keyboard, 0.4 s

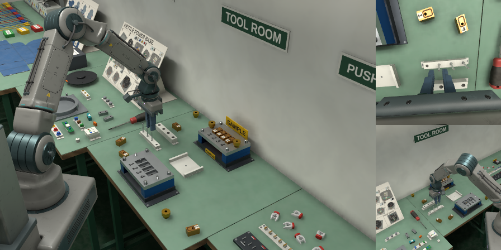R -143 859 1354, -1 100 0, -55 0 84, 18. Base. Camera 943, 0 53 85, 100 0 0

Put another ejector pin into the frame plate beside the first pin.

> f3 w2
